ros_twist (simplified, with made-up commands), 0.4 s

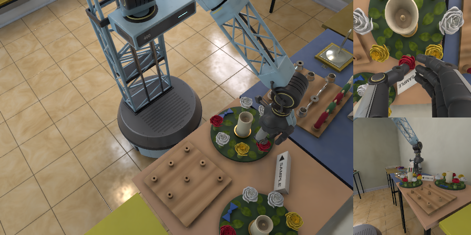R 812 4 916, 0 -2 -100, 18 98 -2, 14, tips 0 -19 175, 30 18 178, 0 19 178, -30 18 178. Camera 999 -501 1825, -45 29 -84, 65 76 -9

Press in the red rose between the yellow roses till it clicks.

twist: {linear: {x: -0.062, y: -0.142, z: 0.028}, angular: {x: 0.00, y: 0.00, z: 0.00}}
gripper: {position: 0.019}
thumb: {thumb_x: 0.000, thumb_y: 0.008, thumb_z: -0.005}
index: {index_x: 0.000, index_y: 0.000, index_z: 0.000}
middle: {middle_x: 0.000, middle_y: 0.000, middle_z: 0.000}
ring: {ring_x: 0.000, ring_y: 0.000, ring_z: 0.000}
